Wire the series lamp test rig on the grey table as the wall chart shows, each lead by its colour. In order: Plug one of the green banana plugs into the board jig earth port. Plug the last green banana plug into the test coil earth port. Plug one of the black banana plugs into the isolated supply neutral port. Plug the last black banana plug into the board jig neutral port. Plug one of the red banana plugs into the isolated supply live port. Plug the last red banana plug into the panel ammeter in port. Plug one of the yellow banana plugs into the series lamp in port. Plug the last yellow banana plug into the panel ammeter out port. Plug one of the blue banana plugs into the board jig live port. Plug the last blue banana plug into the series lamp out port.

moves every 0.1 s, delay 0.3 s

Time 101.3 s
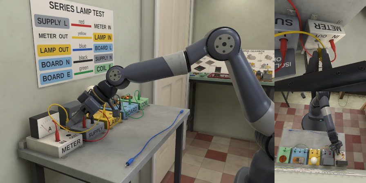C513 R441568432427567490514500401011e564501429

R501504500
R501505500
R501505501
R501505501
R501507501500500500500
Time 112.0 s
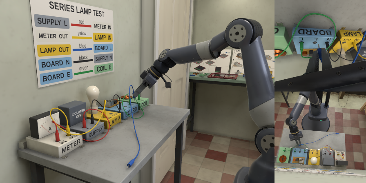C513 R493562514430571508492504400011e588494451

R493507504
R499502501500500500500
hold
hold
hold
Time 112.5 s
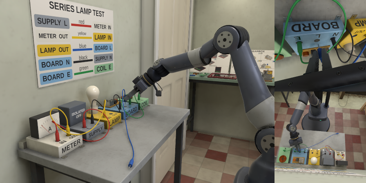C513 R485568518426567509488500401011e583497456

hold
R501499499
hold
hold
hold
R501500500
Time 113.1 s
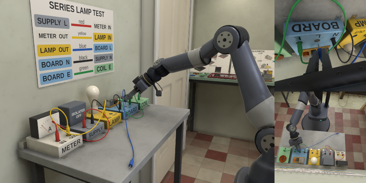C513 R485567518426567509488500401011e583497456

R500502501
R500504502
R500505501
R501505500
R501504500
R501504500
R501505499
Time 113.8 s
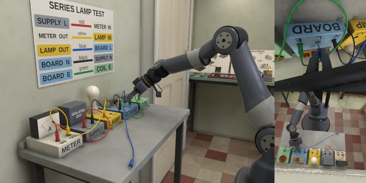C513 R485570519426567509488500401011e582498457

R501506499
R501506500
R501507500
R501508500
R500509500
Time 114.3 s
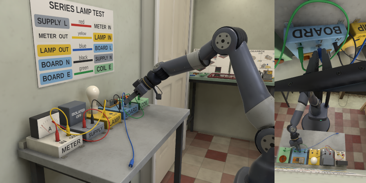C513 R485572518426567509488500401011e582499457

R500510500
R500512500
R500513500
R501513500
R501515500
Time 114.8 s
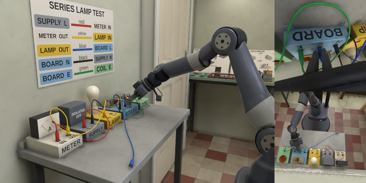C513 R485574518425566509488501401011e581499458

R501518500
R500501500500500499500
R500501500499500497500
hold
hold
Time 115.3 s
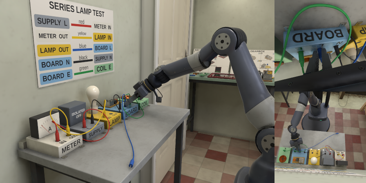C513 R485574518424564510488501401011e582499458

R501501500500500500500
hold
R501500500500500499500
R501499500500500498500
R501497500
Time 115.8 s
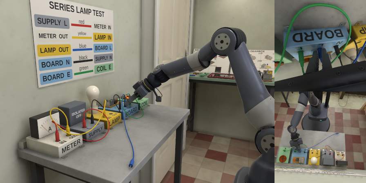C513 R485574519425566509488500401011e582499458

hold
hold
R501499500
hold
hold
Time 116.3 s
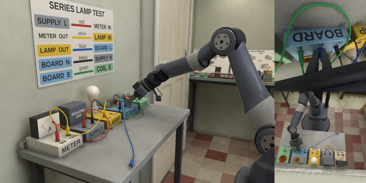C513 R485574519426567509488500401011e581499458

hold
R501499500500500500511
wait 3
R502498499
R508490498499501499500
R516481496497503498500
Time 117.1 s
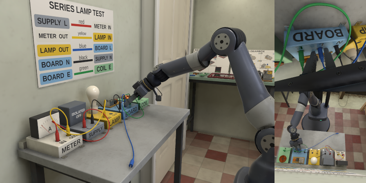C513 R485574519426567509488500401022e581499458

R521473486494506494500
R522470474489509490500
R519471463486512486500
R515476459485514484500
R511480456484515484500
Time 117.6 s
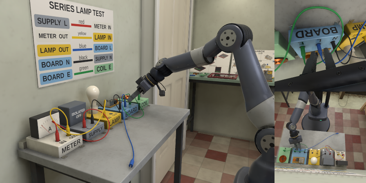C513 R492565514431572509481494402022e588493450

R509483454483515484500
R506489453483515484500
R504497451483515484500
R501505450484514484500
R498509449483514484500
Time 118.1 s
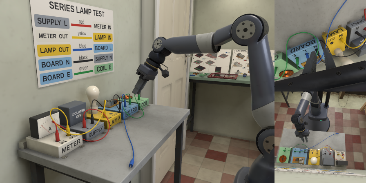C513 R499553491455590500452476416022e591490440

R497511450483514485500
R497510450483514485500
R497510450483514484500
R496510451484515485500
R496510449484515485500
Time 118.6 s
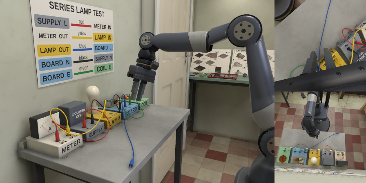C513 R498557464480596479424471442022e583492438

R497510448483515485500
R498511449483514485500
R500514452484514485500
R501515457486512487500
R502515463488510490500
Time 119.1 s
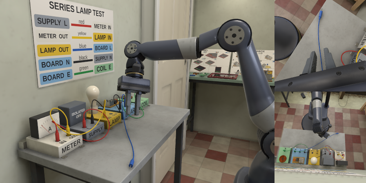C513 R495564433499587450404485476022e574496436

R502512472491508493500
R502509481494506494500
R502505490497503497500
hold
hold
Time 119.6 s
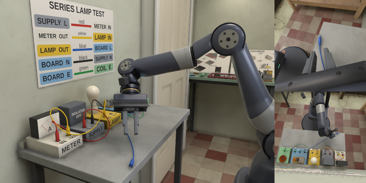C513 R495571416503576435400500495022e570498434

hold
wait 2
R500499501
hold
R501499501
hold
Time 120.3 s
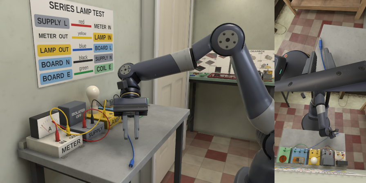C513 R495572414503574433400501496022e570498434

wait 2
R501505492500504500500
R502511484500507500500
R503515477500510501500
R503517475500511501500
R503519480500509501500
